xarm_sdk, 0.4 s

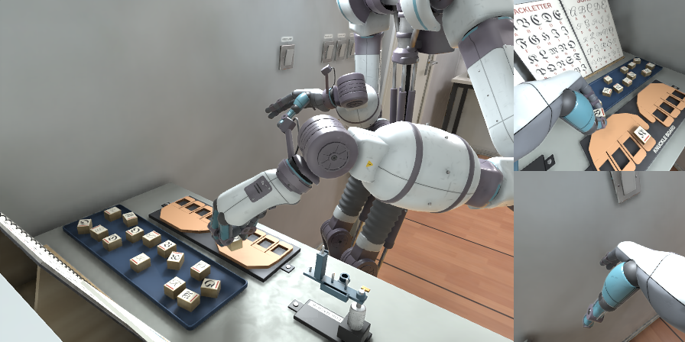R 335 -85 145, 82 -3 -58, -4 -100 0, 119, tips 21 -14 152, 30 130 154, 6 130 155. L 571 451 73, 7 -38 -92, -95 -30 5, 8, tips 22 -39 153, 23 -79 155, 9 -55 79. Base. Camera 684 1030 474, -23 -88 -41, -97 23 4
right.set_servo_cartesian([335.2, -84.6, 145.1, -179.9, -54.9, -2.2])
right.set_gripper_position(850)
right.move_thumb(21.3, -13.6, 151.9)
right.move_index(29.9, 129.6, 153.6)
right.move_middle(5.8, 130.3, 154.5)
left.set_servo_cartesian([571.2, 451.1, 72.9, 177.1, -22.7, -71.7])
left.set_gripper_position(55)
left.move_thumb(21.7, -39.1, 153.0)
left.move_index(23.3, -78.9, 154.5)
left.move_middle(8.9, -55.4, 78.6)
base.move(0.0, 0.0, 0.0)

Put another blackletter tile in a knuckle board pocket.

right.set_servo_cartesian([335.3, -84.7, 145.1, -179.9, -54.8, -2.2])
right.move_thumb(21.2, -13.5, 151.9)
right.move_index(30.0, 129.5, 153.6)
left.set_servo_cartesian([545.7, 447.8, 73.4, 176.4, -22.7, -89.1])
left.set_gripper_position(0)
left.move_thumb(22.5, -47.2, 151.0)
left.move_index(24.4, -69.9, 152.3)
left.move_middle(8.9, -55.4, 78.5)
